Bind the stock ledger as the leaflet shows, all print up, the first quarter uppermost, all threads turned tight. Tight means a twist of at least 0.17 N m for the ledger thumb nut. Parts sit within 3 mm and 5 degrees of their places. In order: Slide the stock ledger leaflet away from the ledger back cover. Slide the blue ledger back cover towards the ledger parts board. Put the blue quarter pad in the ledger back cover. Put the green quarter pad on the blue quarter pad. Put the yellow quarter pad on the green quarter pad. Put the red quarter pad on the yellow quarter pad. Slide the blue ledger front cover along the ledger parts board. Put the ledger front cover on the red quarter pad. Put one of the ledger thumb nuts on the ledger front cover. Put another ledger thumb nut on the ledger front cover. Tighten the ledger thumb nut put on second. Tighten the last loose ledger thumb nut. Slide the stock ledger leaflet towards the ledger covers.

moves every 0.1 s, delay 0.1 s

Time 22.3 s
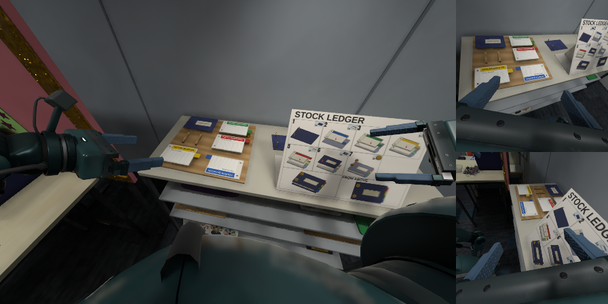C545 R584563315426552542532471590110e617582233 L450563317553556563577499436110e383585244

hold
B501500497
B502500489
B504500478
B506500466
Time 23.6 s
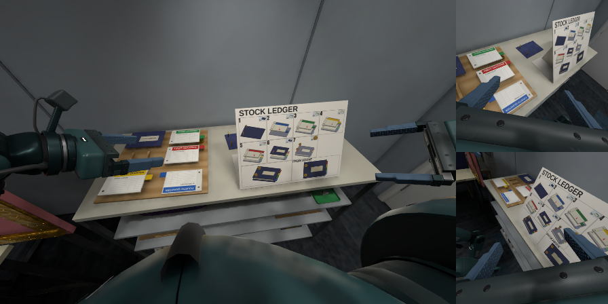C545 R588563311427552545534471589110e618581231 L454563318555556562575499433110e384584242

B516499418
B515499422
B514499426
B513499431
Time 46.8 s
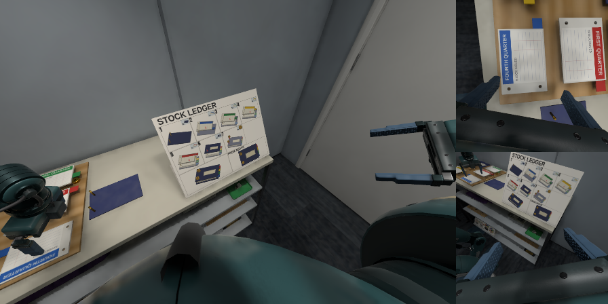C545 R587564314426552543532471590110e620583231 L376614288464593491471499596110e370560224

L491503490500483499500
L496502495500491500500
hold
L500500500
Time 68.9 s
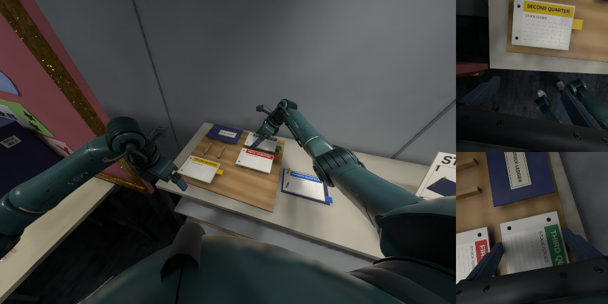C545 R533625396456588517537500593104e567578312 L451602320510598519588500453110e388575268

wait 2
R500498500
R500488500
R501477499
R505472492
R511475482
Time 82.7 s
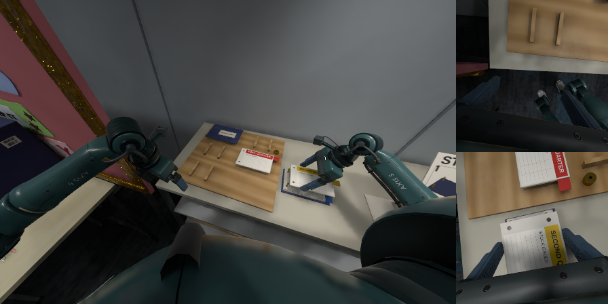C545 R568620336456588515532500595104e613587257 L451603320510598519588500453110e388575268

R494500502
R495501502
R496503501
R497503501
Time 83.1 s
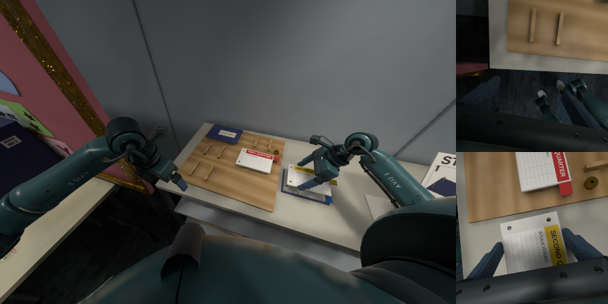C545 R566620336455588515532500595104e612588258 L451603320510598519588500453110e388575268

R498502501
R499502500
R500504500
R500505500
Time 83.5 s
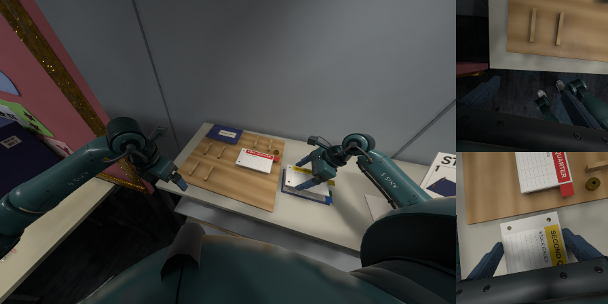C545 R565621337455588515532500595104e612588259 L451603320510598519588500453110e388575268

R500505500
R500506500
R500506500
R500506500
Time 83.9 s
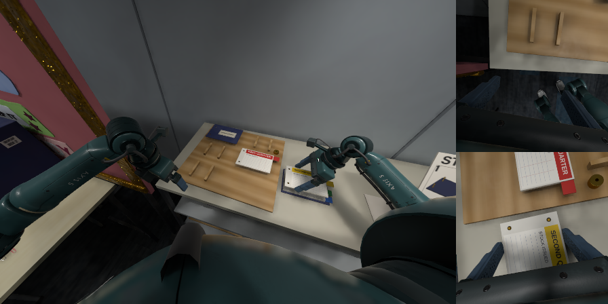C545 R565623337455588515532500595104e612589258 L451603320510598519588500453110e388575268

R500506500
R500506499
R500504499
R500502500
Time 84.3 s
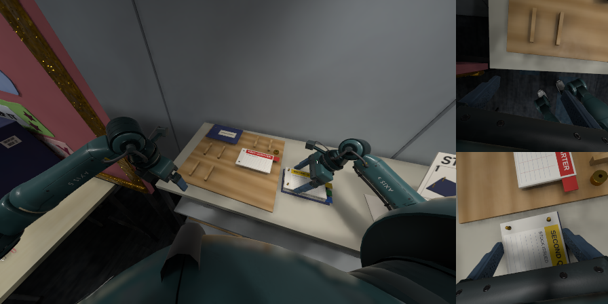C545 R565626337455588515532500595104e611589258 L451603320510598519588500453110e388575268

hold
hold
R500500500500500500510
hold
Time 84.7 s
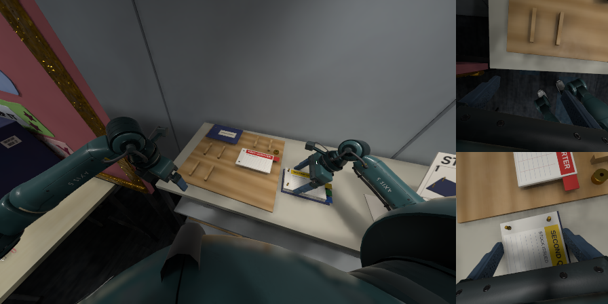C545 R565626337456588515532500595104e611590258 L451603320510598519588500453110e388575268

hold
hold
R500499500
R500490500
R498479501
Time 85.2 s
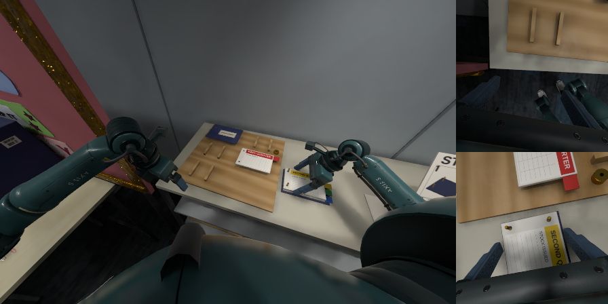C545 R565626337456588515532500595110e611590258 L451603320510598519588500453110e388575268

R489475507e499497515
R479476515e492501526
R468481522500501500500
R462485526
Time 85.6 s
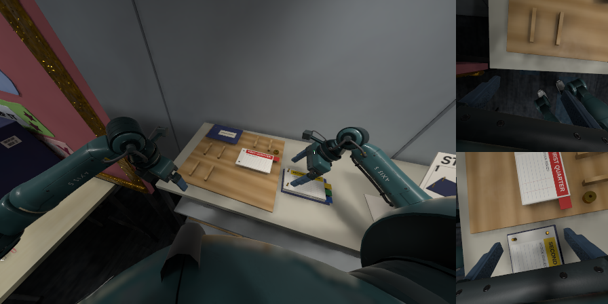C545 R559616341456588515532500595110e610589264 L451603320510598519588500453110e388575268

R459489528500501500500
R458491528501501500500
R458494528501501500500e466507536
R459497528501502500500e464506533
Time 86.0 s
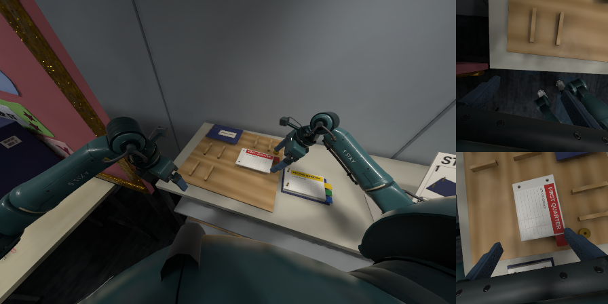C545 R542612352456588516534500594110e601590280 L451603320509598519588500453110e388575268

R460503527e465504529
R462508525e467503524
R471509519500501500500
R479507514
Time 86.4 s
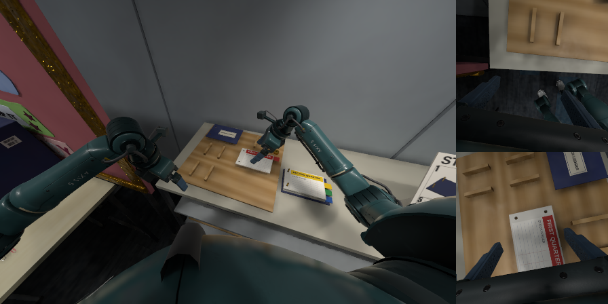C545 R526614363456588517536500593110e586592293 L451603320510598519588500453110e388575268

R489504508
hold
hold
hold
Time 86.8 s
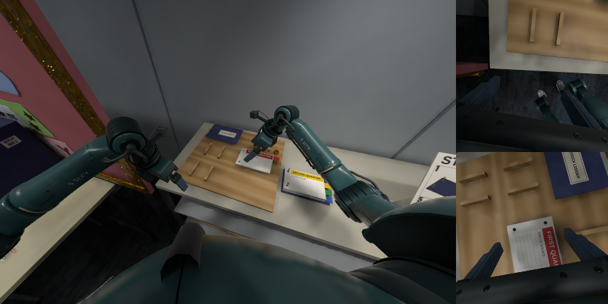C545 R522615366457588517536500593110e581592296 L451603320510598519588500453110e389575268

hold
hold
R501500500
hold
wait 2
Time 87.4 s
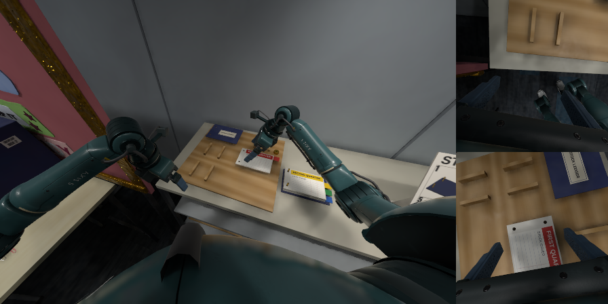C545 R522615366457588517536500593110e581592296 L451603320510598519588500453110e388575268

R499508499
R497517498500500501500
R497521498
R498518499
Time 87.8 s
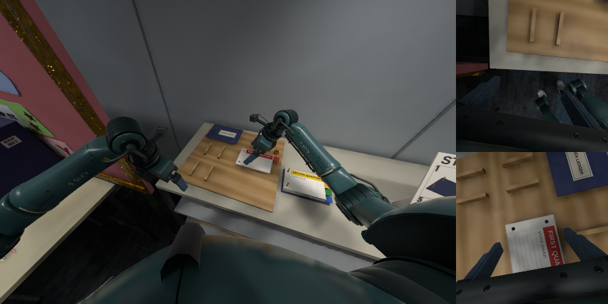C545 R521620366456588517536500593110e581593295 L451603320510598519588500453110e388575268

R499514500
R499511500
R500507500
hold
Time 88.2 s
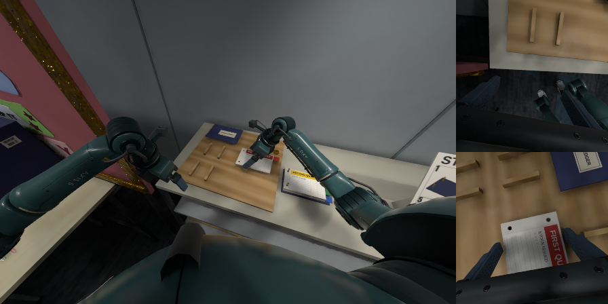C545 R521625366456588517536500593110e581595293 L451603320510598519588500453110e388575268

R500500500
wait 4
R499499500
hold
hold
hold
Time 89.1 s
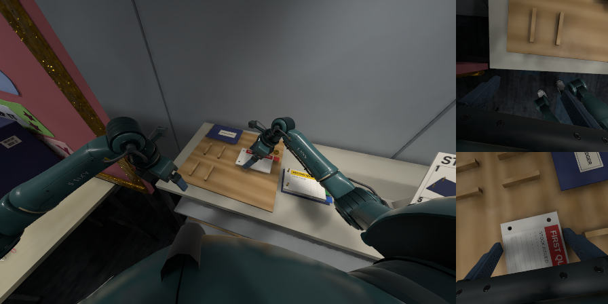C545 R521625366456588517536500593110e581595293 L451603320510598519588500453110e388575268

R500500500500500500485
hold
hold
hold
hold
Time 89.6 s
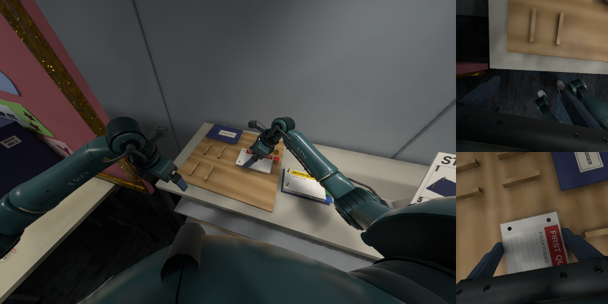C545 R521625366456588517536500593104e581595293 L451603320510598519588500453110e388575268

hold
R500493500
R500481500
R507473496e505495503
R519474489
R531482482
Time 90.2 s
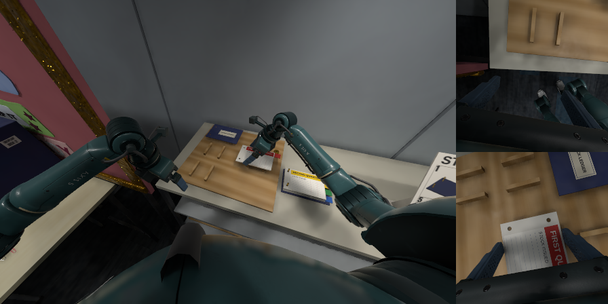C545 R522619365456588517536500593104e582594294 L451603320510598518588500453110e388575268

R541493476500499500500
R547500471
R549502470499498500500e538494464
R549502470e536492462
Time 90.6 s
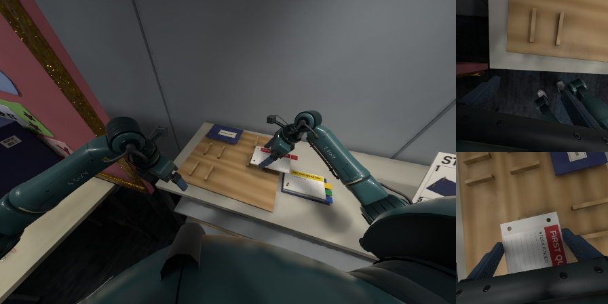C545 R540614354456588517536499593104e599591280 L451603320510598518588500453110e388575268

R548503471e533489460
R548505471500499500500e530488459
R547509471e525489458
R540511475e517492463
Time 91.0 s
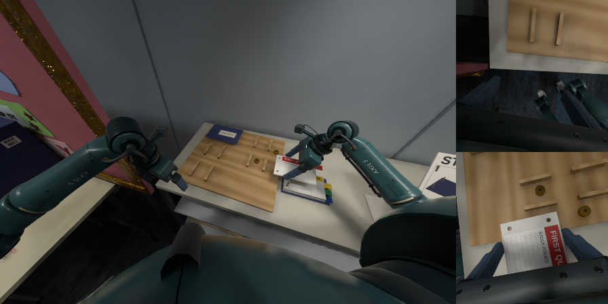C545 R557615343455588516534500594104e610588268 L451603320510598519588500453110e388575268

R530509482499499499500
R519506489
R509503495
R503501499500500500500
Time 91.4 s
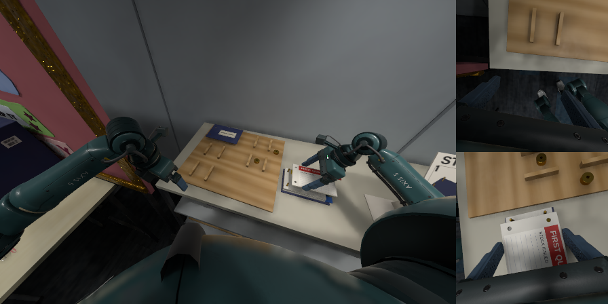C545 R570619335456588515532500595104e615585256 L451603320510598519588500453110e388575268

R500501500
hold
R498500500
R497500501
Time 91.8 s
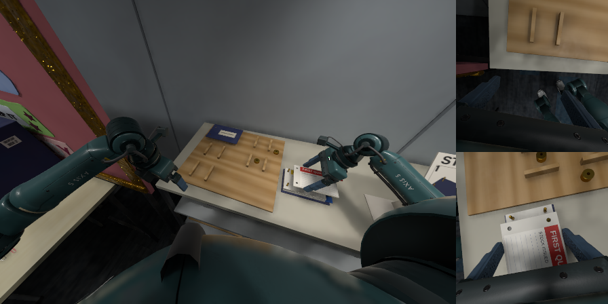C545 R571619335456588515532500595104e615585255 L451603320510598518588500453110e388575268

R495500502
R494501502
R494501502
R494500502
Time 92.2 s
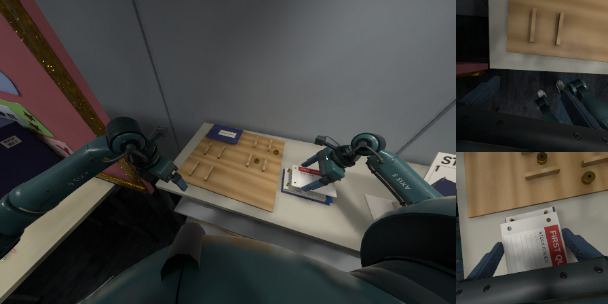C545 R569619335456588515532500595104e614586256 L451603320510598519588500453110e388575268

R495500502
R495500502
R494501502
R494501502
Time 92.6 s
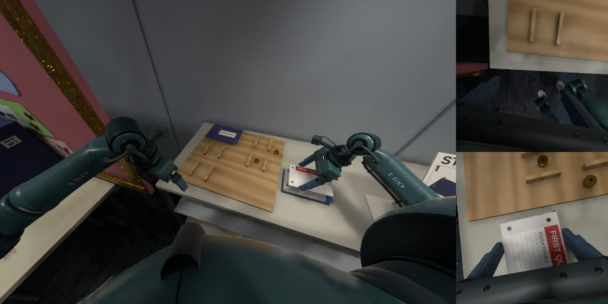C545 R567619336456588515532500595104e614586258 L451603320510598519588500453110e388575268

R496502502
R497502501
R498503500
R499503500
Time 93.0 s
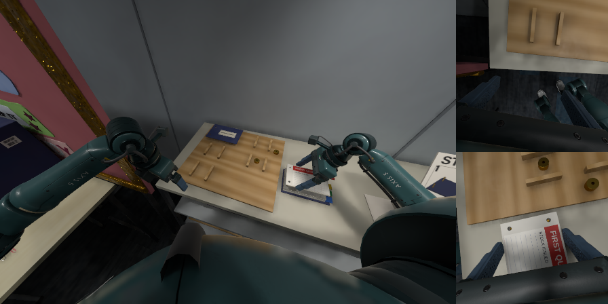C545 R565620337456588515532500595104e613587259 L451603320510598519588500453110e388575268

R500504500
R501505500
R501505500
R500506500
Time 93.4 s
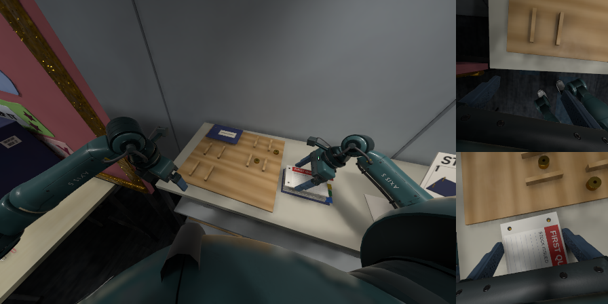C545 R565622337456588515532500595104e613587258 L451603320510598519588500453110e388575268

R500506500
R500506500
R500505500
hold
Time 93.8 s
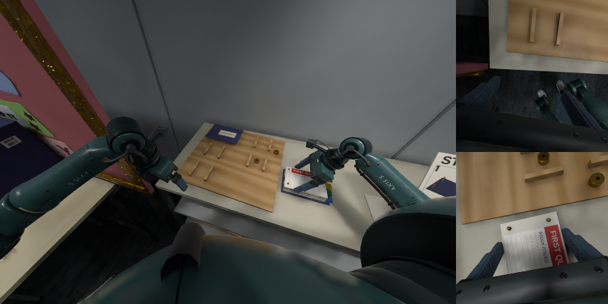C545 R565624337456588515532500595104e612588258 L451603320510598519588500453110e388575268

hold
hold
R500500500500500500510
hold
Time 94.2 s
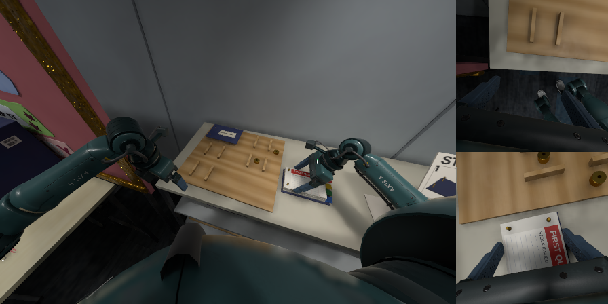C545 R565625337456588515532500595104e612588258 L451603320510598519588500453110e388575268

hold
hold
R500498500
R500490500
R500483500
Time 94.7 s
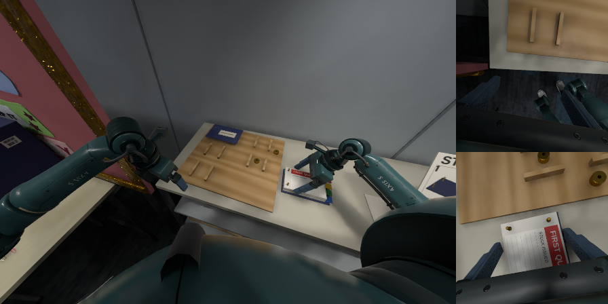C545 R565625337456588515532500595110e612588258 L451603320510598519588500453110e388575268

R500482500
R500485500
R500491500
hold
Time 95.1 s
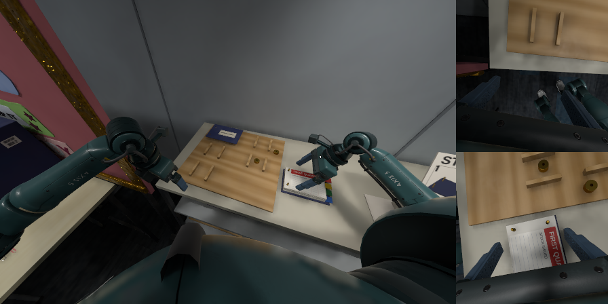C545 R565618337456588515533500595110e614586259 L451603320510598519588500453110e388575268

hold
R491498510501502501460e493506509
R480496521501504502460
R470493531501505503460
